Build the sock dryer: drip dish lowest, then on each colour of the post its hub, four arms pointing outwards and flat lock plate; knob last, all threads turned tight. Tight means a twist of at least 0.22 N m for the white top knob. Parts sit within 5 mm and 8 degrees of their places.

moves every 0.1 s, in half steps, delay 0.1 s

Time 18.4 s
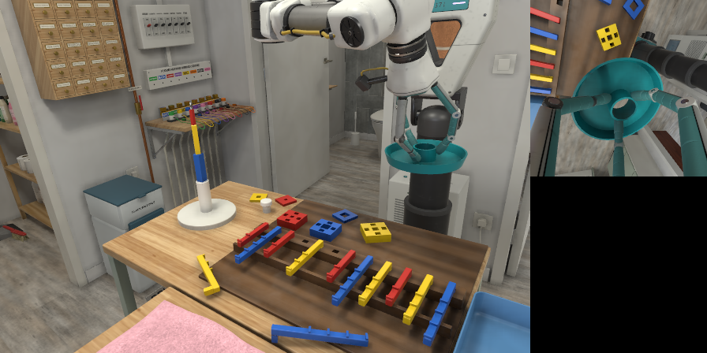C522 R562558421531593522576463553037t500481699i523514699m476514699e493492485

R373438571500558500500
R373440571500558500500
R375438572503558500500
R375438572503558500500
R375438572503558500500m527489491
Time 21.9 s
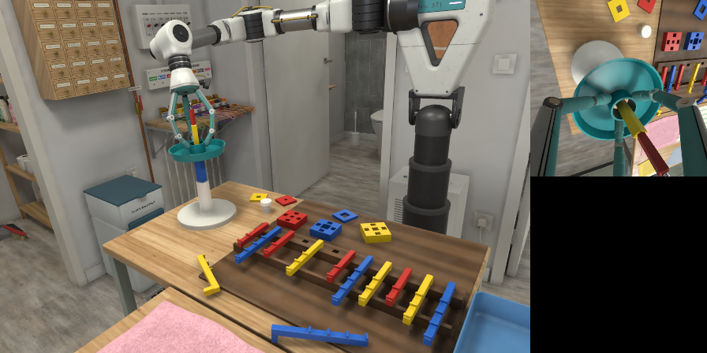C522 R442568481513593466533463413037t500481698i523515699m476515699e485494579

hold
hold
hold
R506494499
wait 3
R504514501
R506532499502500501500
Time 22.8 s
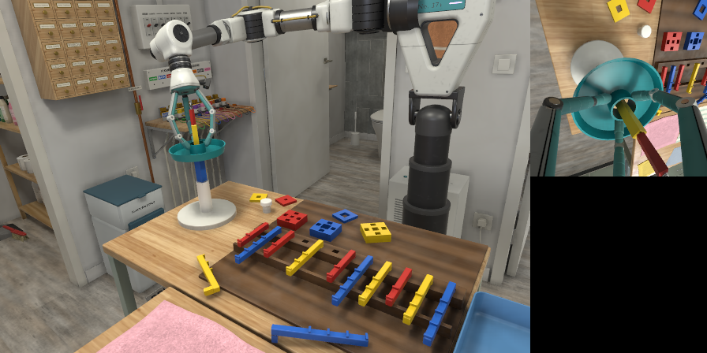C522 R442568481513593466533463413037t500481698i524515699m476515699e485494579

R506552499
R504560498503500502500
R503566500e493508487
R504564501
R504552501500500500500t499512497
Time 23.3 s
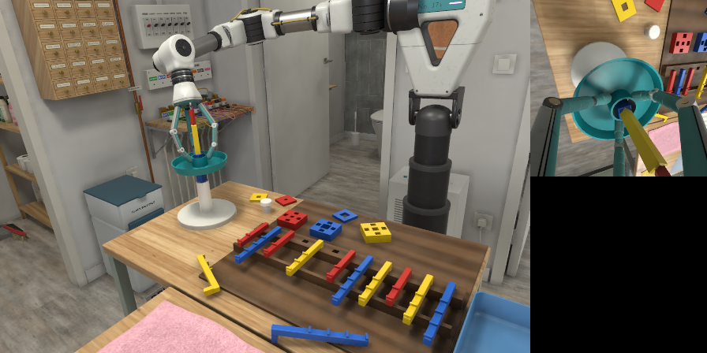C522 R442580481513594467533465412037t500481698i524515699m476515699e485496577

R503540502
R503532502
R503530500
R504544498
R504558498
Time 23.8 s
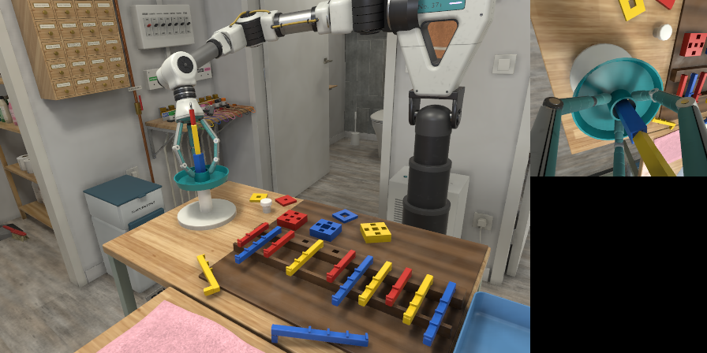C522 R442590481513594467533465412037t500481699i524515699m476515699e484498575

R504572501
R504574501
R504570501
R504560501
R504546501
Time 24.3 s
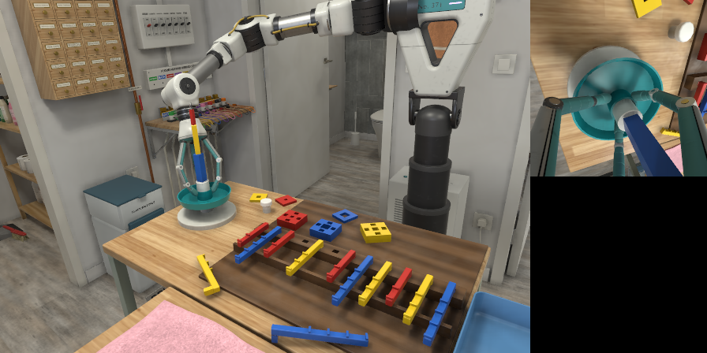C522 R442603481513594467533465412037t500481699i523515699m476515699e483502572

R504532501
R504518501
hold
hold
hold
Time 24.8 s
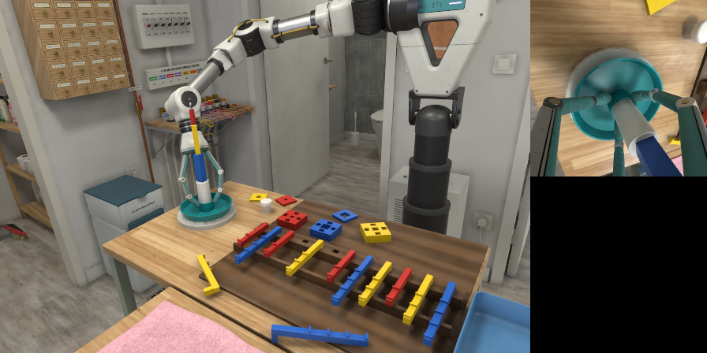C522 R442611481513594467533465412038t500481699i523515699m476515699e483504570

R503496500t500506498i486495496m515494496
Rt500499500i500500501m501500500
Ri501500500m499500500
Rt500498500i501501500m499501500
Rt500498500i501501499m499501500
R504492501t500497500i502501500m498501500
R504478501t500488500i507504500m493504500
R503458502t500487500i508504500m493504500
R497448513i505502500m495502500
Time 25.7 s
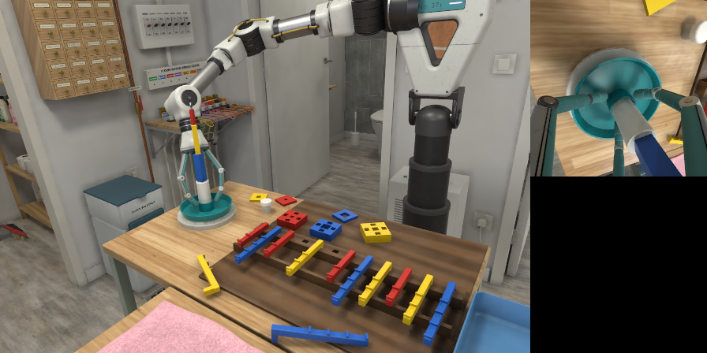C522 R442609481513594467533465412054t500471699i530518699m470518699e483504571

R492446529i500499500m500499500
R481458559
R475468580
R474476579
R481484564
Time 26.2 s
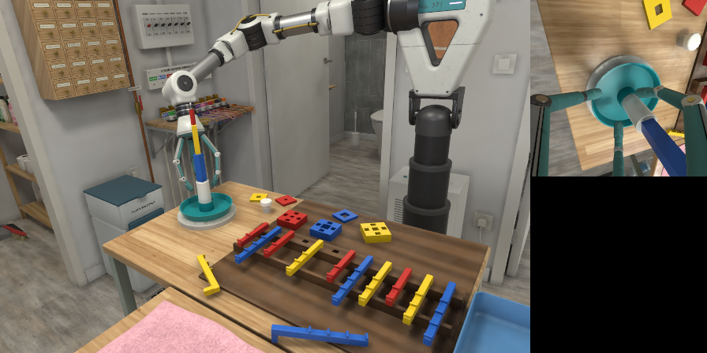C522 R438600493513594467533465412060t500464699i532518699m468518699e486500579

R490490535
hold
R502496504
hold
hold
R506482502502490501500
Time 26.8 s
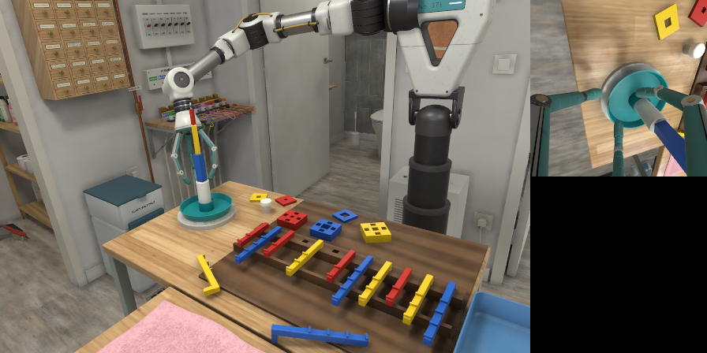C522 R436599498513594467533465413060t500464699i532518699m468518699e487499581

R511468506502480504500
R526462515502466507500
R547470524504456508500
R570486524504446511500
R589500514506440512500
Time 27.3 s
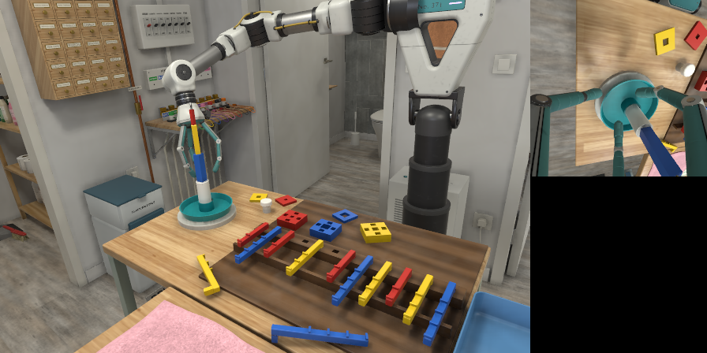C522 R442594501516595472555469423060t500464699i532518699m468518699e489498585

R603510479504434514500
R613514447502430514500
R620516421499426514500
R625516412498424516500e476508456
R628516412496422515500e474508446
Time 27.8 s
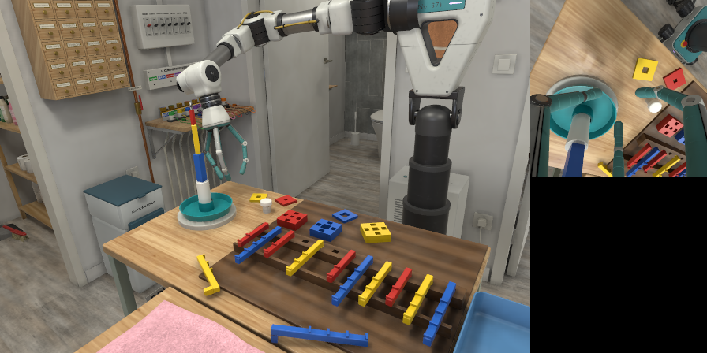C522 R463597494517597481587476456060t500464699i532518699m468518699e488498585

R629516410493422515500e471504437
R629516410492422514500e472510432
R629516410490422513500
R629518413489422511500
R629518413487422510500
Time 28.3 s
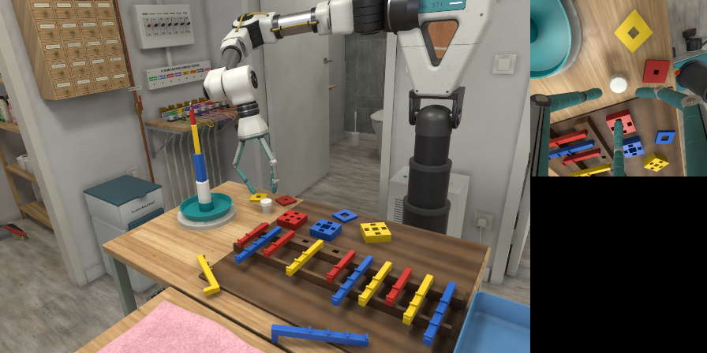C522 R493602473515598486598487518060t500464699i532518699m468518699e481500567

R628518415485422509500
R626516414484422508500e484524401
R617516419485426506500e488522402
R605514428486434504500e493520408
R582510445489450501500e498516432
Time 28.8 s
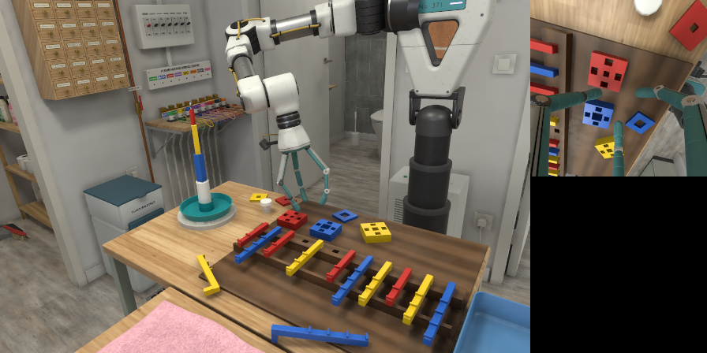C522 R518606455518597485573497568060t500464699i532518699m468518699e478505545

R560506463492464501500
R533502480
R516500492497492500500
hold
hold
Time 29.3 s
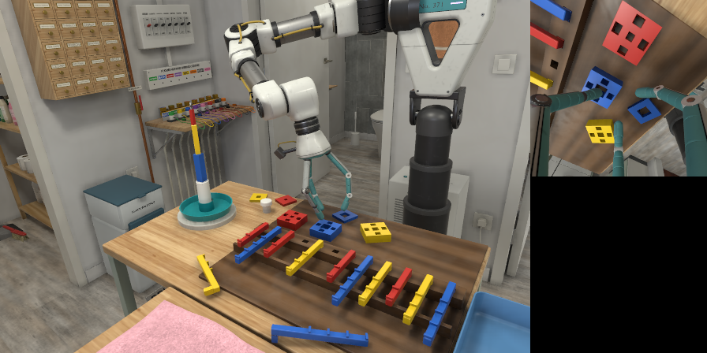C522 R526607450520597485561500579060t500464699i532518699m468518699e478507538

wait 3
R502498501
hold
hold
R503498500
hold
hold
Rt500486501i493496501m507496501
hold
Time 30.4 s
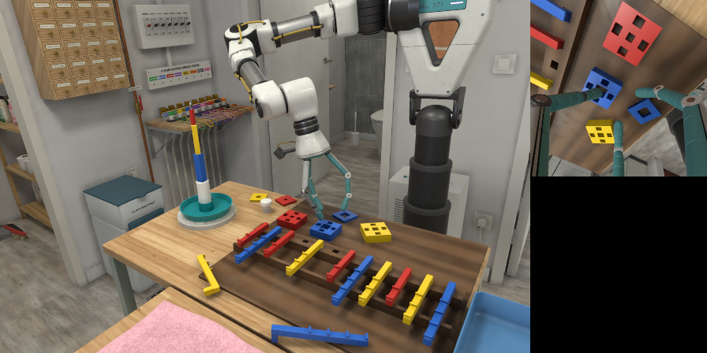C522 R526607450520597484561500579060t500464699i531518699m468518699e478507538

Rt500486501i493496501m507496501
Rt500486500i492495499m508495499
Rt500486500i492496499m508496499
Rt500486499
Rt500488499
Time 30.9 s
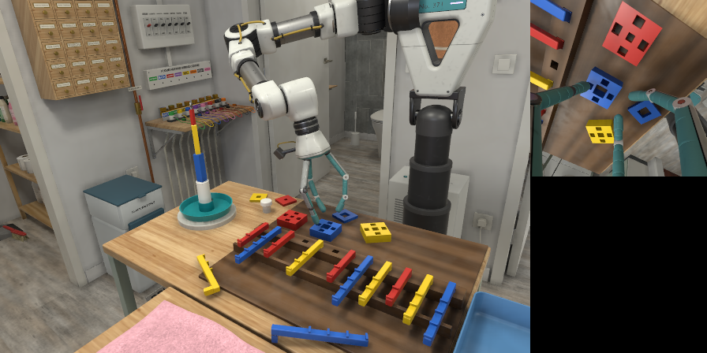C522 R526607450520597484561500579058t500440700i520511699m480511700e478507538

Rt500490499m501499500
Rt500493500
Rt500495500
Rt500495500
Rt500495500
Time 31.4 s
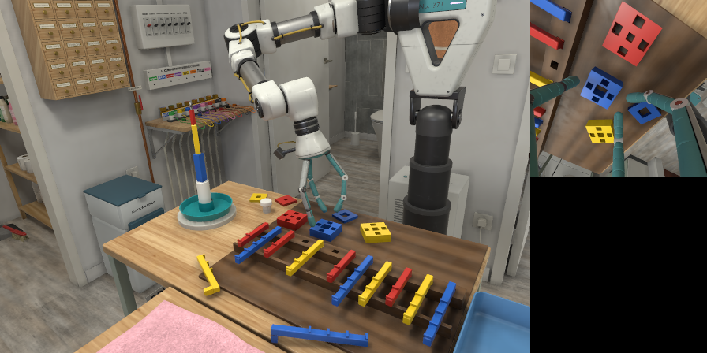C522 R526607450520597484561500579064t500425699i517510699m483510699e478507538

Rt500495500
R503500500t500504500i498499500m502499500
R503516500i496497500m504498500
R501532498m504498500
R501542498500498500500t500506500i496498500m504498500
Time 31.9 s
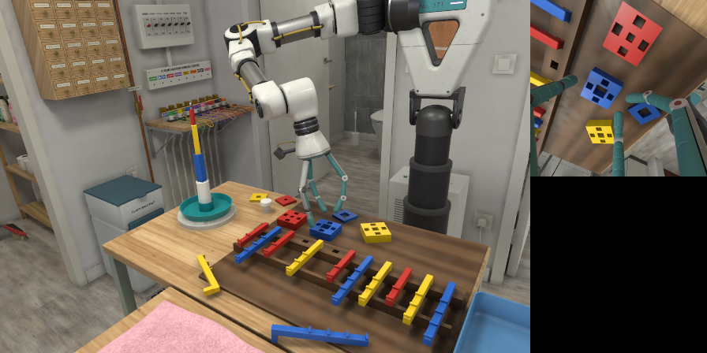C522 R526609450520597484561500579060t500425699i515509699m485509699e478508537

R501540498t500506500i496498500m504498500
R503526500t500506500i496498500m504498500
Rt500506500i496498500m504498500
R502502501t500506500i496498500m504498500
Rt500506500i496498500m504497500
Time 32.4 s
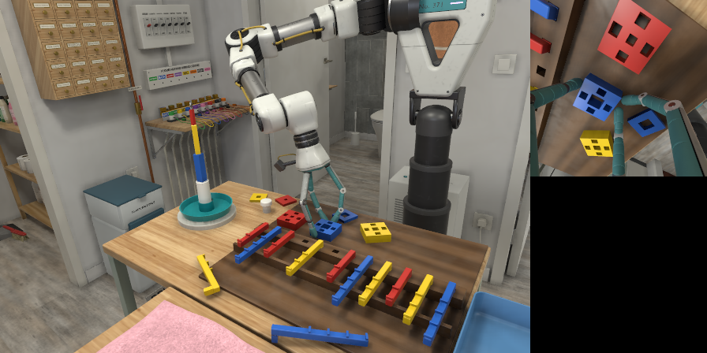C522 R526615450521597485560500580045t500434699i509506699m491505699e478511536

Rt500506500i496497500m504497500
Rt500501500i496497500m500499500
Ri496496500
Rt500507501i494495497m507495497
Rt500520500i482488491m520488491
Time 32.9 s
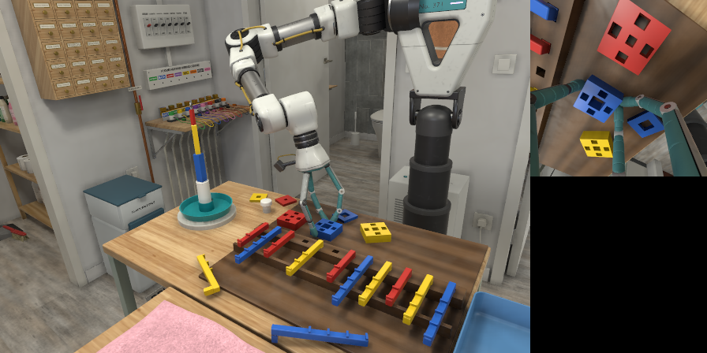C522 R525615450521597484561500580040t500435699i505504700m492504700e478511536

Rt500531498i471482483m531482483
Rt500533497i468480480m533481481
R504494501t500533497m532480481
R504480501
R500458503500502500500
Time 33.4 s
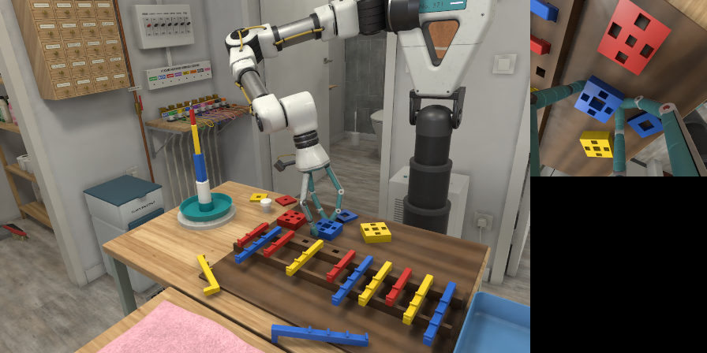C522 R525615450521597485561500580034t500439699i503504699m497504699e478511537

R484430508500512500500
R468404515500522500500
R449384523500534500500
R439372529500540500500e500442587
R432366531500546500500e505440591
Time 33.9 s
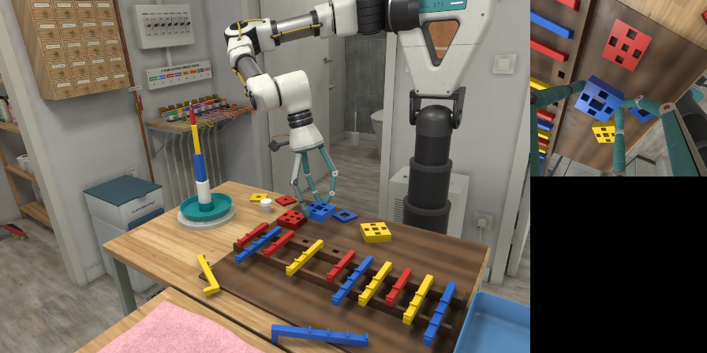C522 R520601452519597482569500573035t500439699i503504699m497504699e478505544

R430364531500546500500
R430364531500546500500
R430366531500546500500
R431366530502546501500
R431366530502546501500
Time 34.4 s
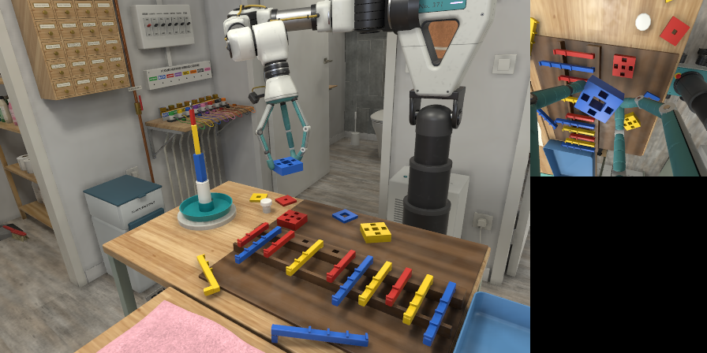C522 R504572458512596476589500546035t500439699i503504699m497504699e479494562

R431364530503546500500
R430364531500546500500
R430366531500546500500
R426370533502548501500
R415384537502548501500e510474520
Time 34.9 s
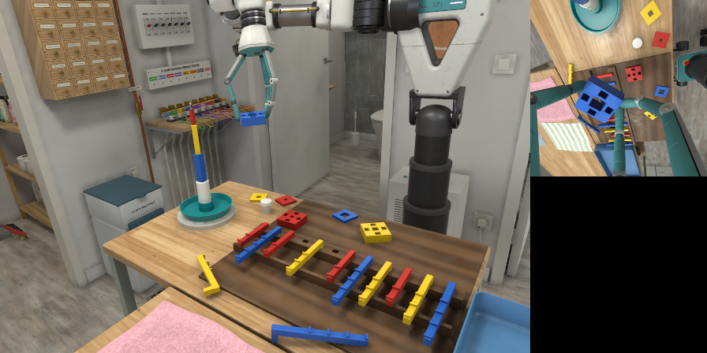C522 R486541465502596474600500509035t500439699i503504699m497504699e482487571

R398404542502550501500
R383436548500550500500
R378466552500548500500
R390494546502542501500
R412512538502536501500
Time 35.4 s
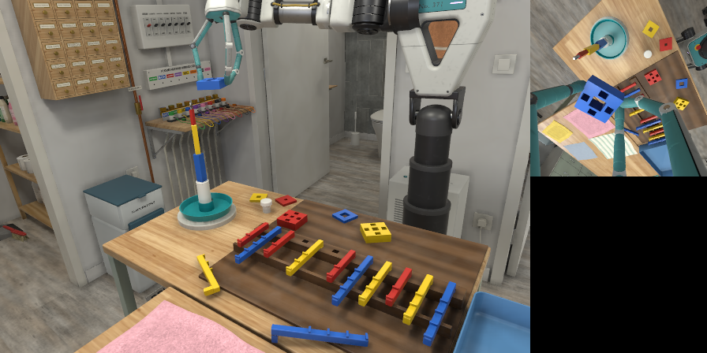C522 R465526474494597475597499476035t500439699i503504699m497504699e484484574

R446528524502528501500
R473534512500522503500
R492526504
R502512501500506503500
hold
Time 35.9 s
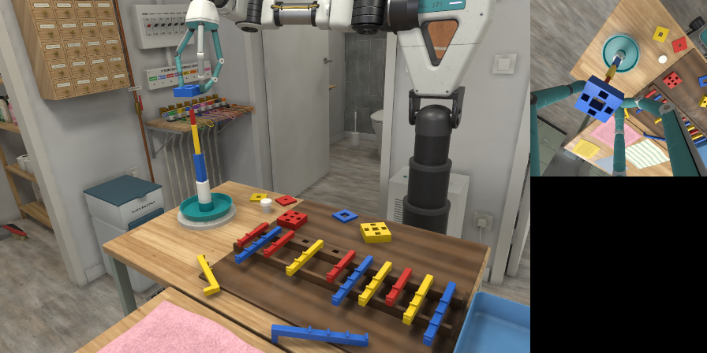C522 R451531479489597477590500457035t500439699i503504699m497504699e485486577

hold
hold
R502504501499504502500
R500512500497506500500
R500522500497506500500
R502530501
